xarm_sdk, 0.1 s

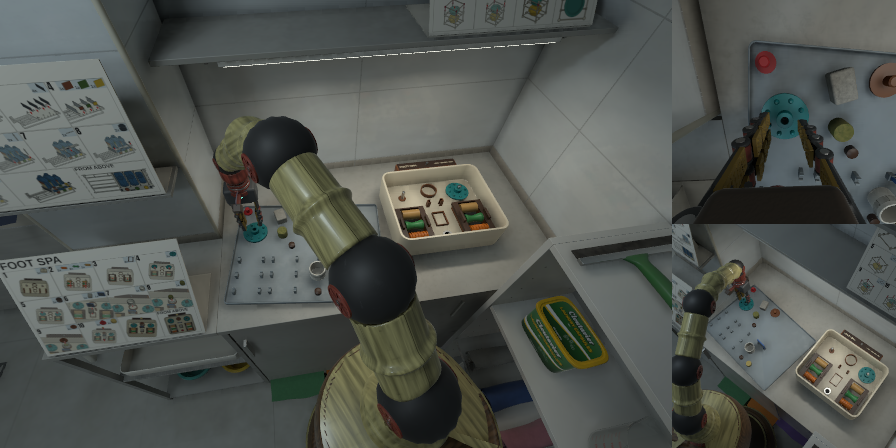R 725 48 891, 0 0 -100, -41 -91 0, 39. Base. Camera 43 153 1737, 50 -32 -81, -54 -84 0
arm.set_servo_cartesian([725.0, 48.3, 890.8, -179.8, 0.0, -24.0])
arm.set_gripper_position(250)
base.move(0.0, 0.0, 0.0)

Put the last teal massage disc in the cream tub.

arm.set_servo_cartesian([725.4, 46.2, 891.0, -179.8, 0.0, -24.0])
